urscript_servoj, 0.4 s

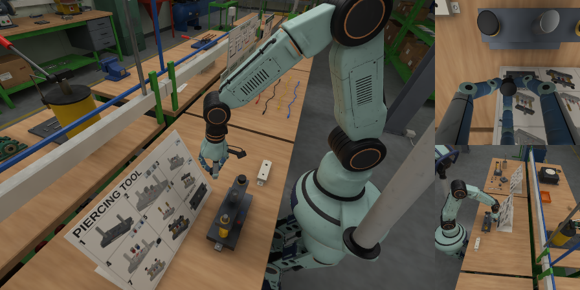R joints -21 15 116 -4 43 -34, 389 149 162, 1 -1 -100, 53 85 0, 22, tips 0 -18 146, 18 10 145, -16 10 146. Torso joints 302. Base. Camera 219 599 704, 25 -71 -66, -93 -37 4
servoj([-0.3680, 0.2564, 2.0328, -0.0669, 0.7507, -0.6010])
rq_move(215)
set_thumb([0.000, -0.018, 0.146])
set_index([0.018, 0.010, 0.145])
set_middle([-0.016, 0.010, 0.146])
set_torso([0.302])
set_base([0.000, 0.000, 0.0000])

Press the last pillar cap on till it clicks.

servoj([-0.5978, 0.2002, 2.0554, -0.0816, 0.8002, -0.3639])
rq_move(242)
set_thumb([0.000, 0.004, 0.133])
set_index([-0.009, -0.006, 0.127])
set_middle([0.012, -0.006, 0.127])
